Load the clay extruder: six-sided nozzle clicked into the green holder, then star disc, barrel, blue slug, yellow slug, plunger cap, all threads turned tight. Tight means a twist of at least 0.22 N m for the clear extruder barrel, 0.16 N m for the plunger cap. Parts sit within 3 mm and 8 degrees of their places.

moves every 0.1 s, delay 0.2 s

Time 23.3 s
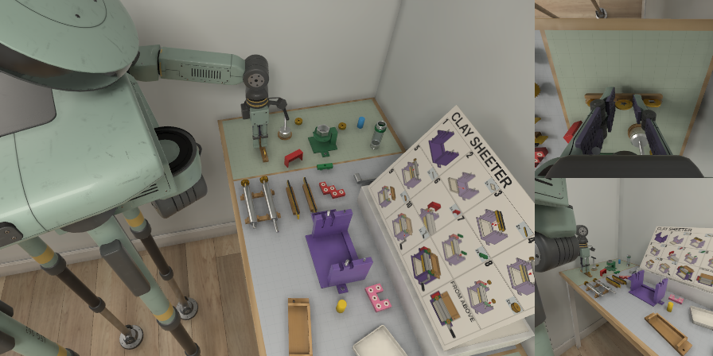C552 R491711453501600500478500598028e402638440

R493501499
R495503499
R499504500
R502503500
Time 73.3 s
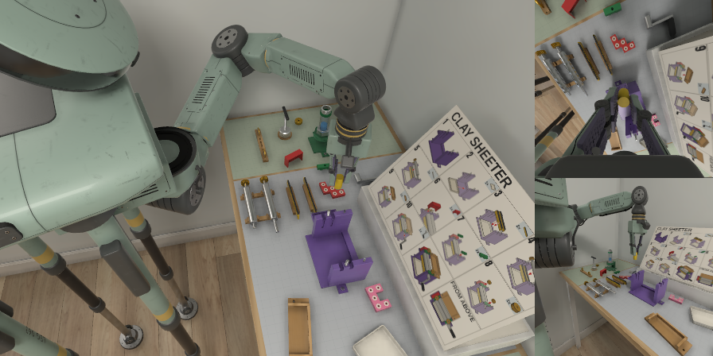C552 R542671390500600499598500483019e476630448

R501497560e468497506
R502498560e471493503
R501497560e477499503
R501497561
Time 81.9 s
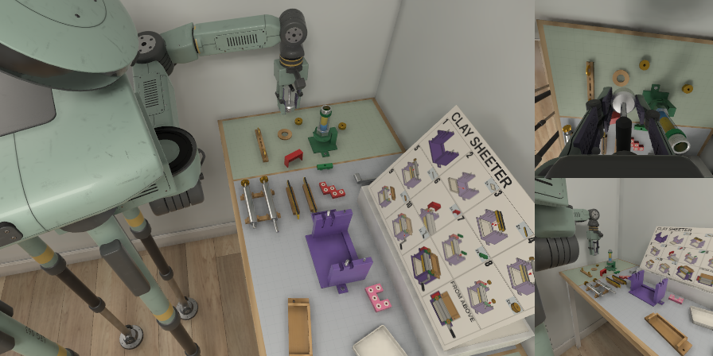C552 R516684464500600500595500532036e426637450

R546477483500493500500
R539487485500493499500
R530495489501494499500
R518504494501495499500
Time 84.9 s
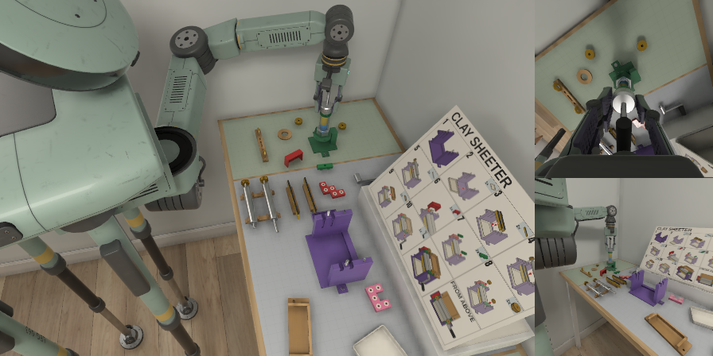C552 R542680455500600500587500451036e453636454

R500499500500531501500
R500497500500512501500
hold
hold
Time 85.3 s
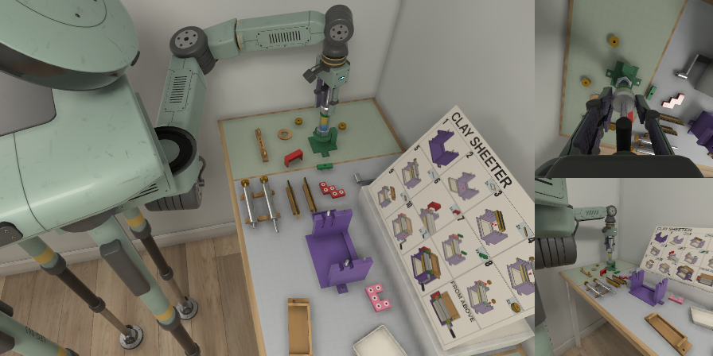C552 R541680456500600500547500412036e453636454

R500499500
hold
hold
hold
R500500500
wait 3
R500500500500500500518
hold
hold
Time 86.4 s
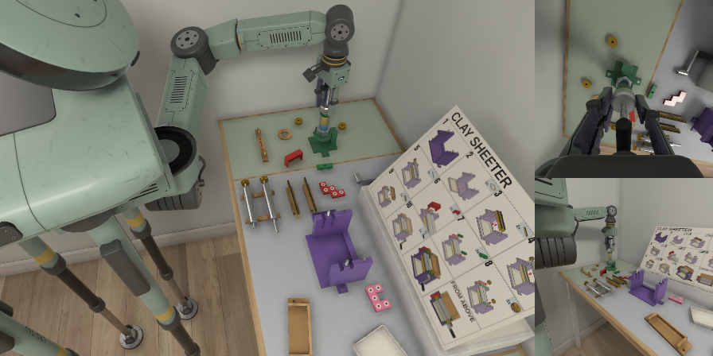C552 R541680456500600500546500411036e453636454

hold
hold
R500490500
R500474500
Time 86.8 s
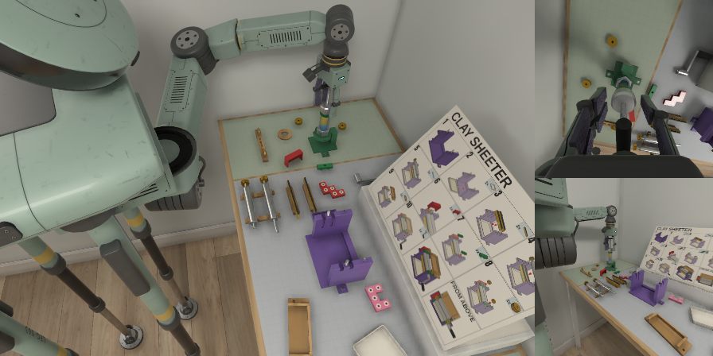C552 R541680456500600499546500411055e453636454

R498463503
R497459507
R497466507
R499478503
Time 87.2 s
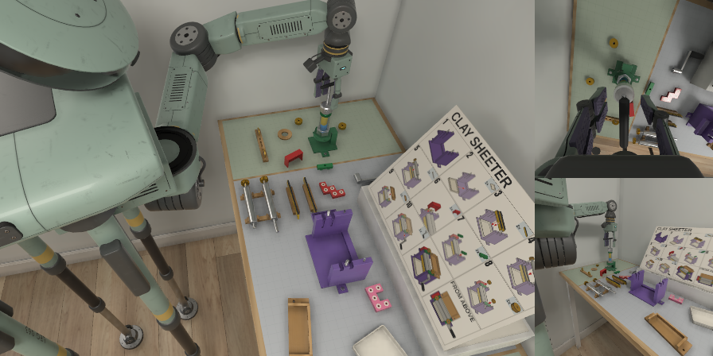C552 R541668456500600500546500411055e454629452

R496491501
R489498499
R483500500501496500500
R482500504500491500500
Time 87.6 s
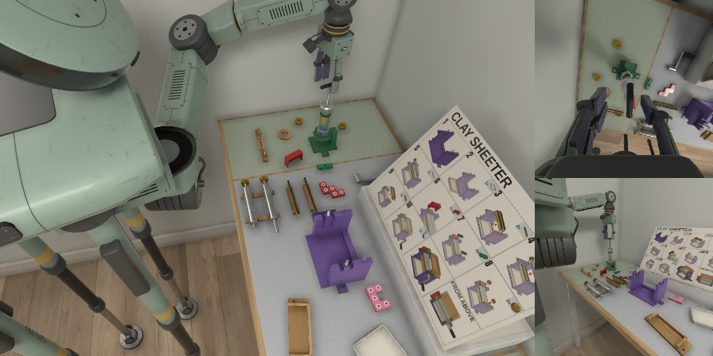C552 R539660458500600500546500411055e453627451

R483500508500488500500
R487501512500487500500
R492501515500486500500
R497500516500486500500
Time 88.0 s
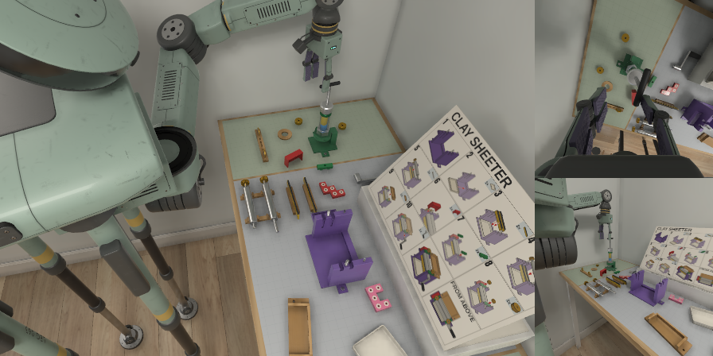C552 R533660459500600500555500417055e447627451

R503500514500486500500
R509500511500486500500
R513500506500486500500
R515501500501487500500
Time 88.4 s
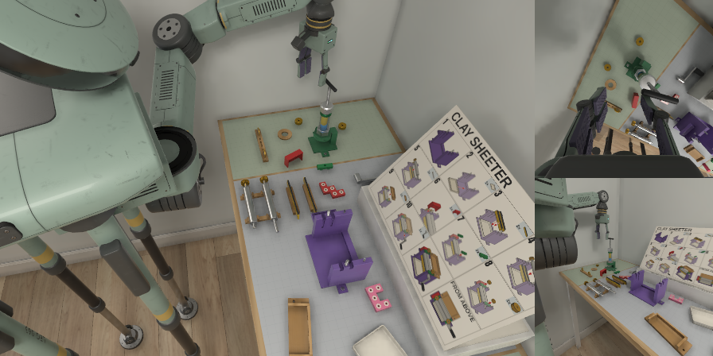C552 R531660465500600500571500430055e446626450

R516500494501487500500
R514500489500486500500
R510500484500486500500
R506500479500486499500
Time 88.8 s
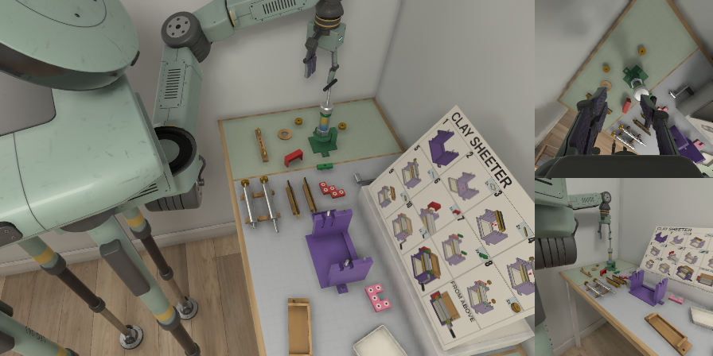C552 R537660466500600500584500446054e452624450

R500500478500487499500
R494500479500487500500
R489500482499487500500
R485500485499487500500e483492497
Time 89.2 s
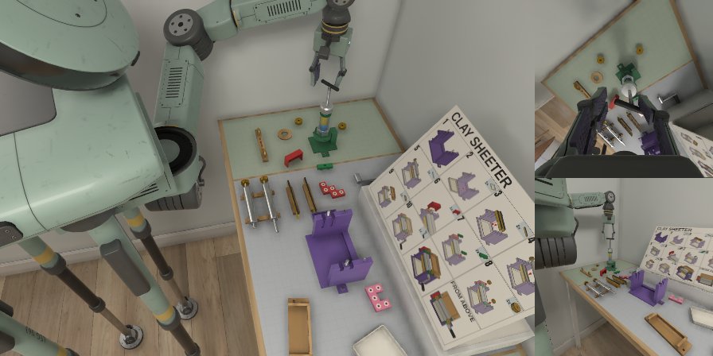C552 R539660458500600500593500464054e452622449

R482500491500487500500
R481500496500487500500
R482500503499487500500
R485500509499487500500
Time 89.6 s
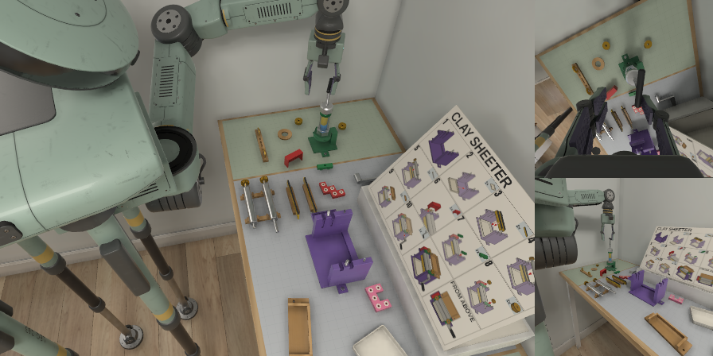C552 R534660451500600501599500484055e446619448

R491500512500486501500
R496500513500486501500
R502500514500486500500
R508500513500487500500
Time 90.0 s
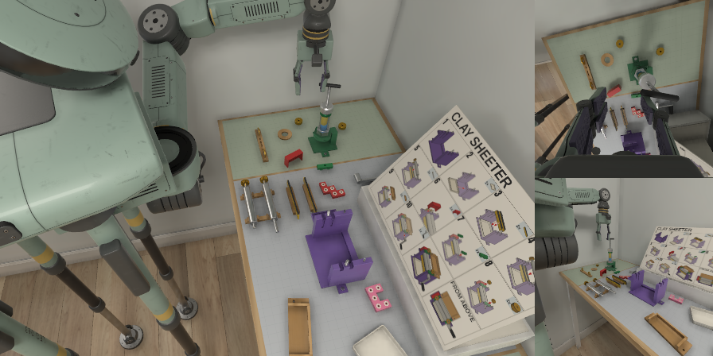C552 R528661454500600500600500506055e440618446

R514500509500486500500
R518500504500486500500
R519500498501487500500e518506503
R519500492501487499500e518508504
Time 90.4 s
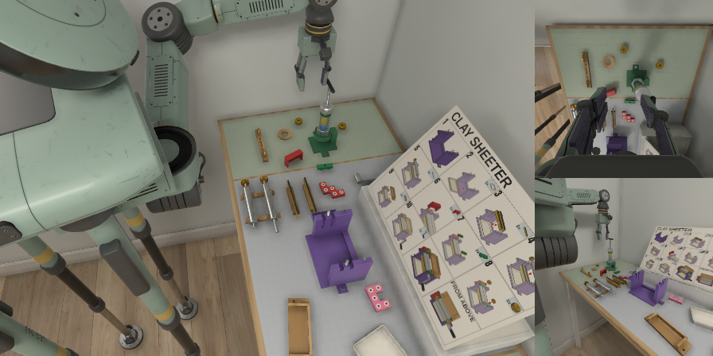C552 R531660459500600499596501527054e445617446

R517501487500487499500
R513500482500487500500
R508500484500491500500
R504500492500496499500
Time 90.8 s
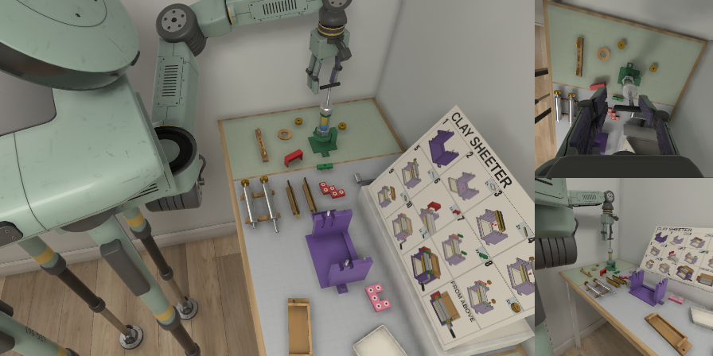C552 R539661456500600500589500546054e451618447

hold
R499500500500500500500
hold
R499500494500497500500e500502501
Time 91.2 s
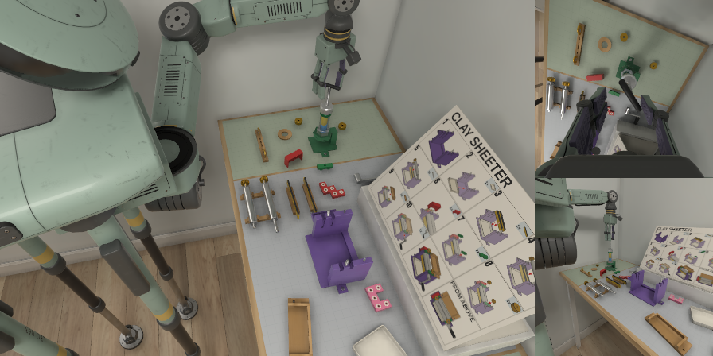C552 R540661452500600500586500551055e452617447

R499500485500491500500e500507503
R496500481500488500500e498506503
R492501483500487500500
R487500488499486500500
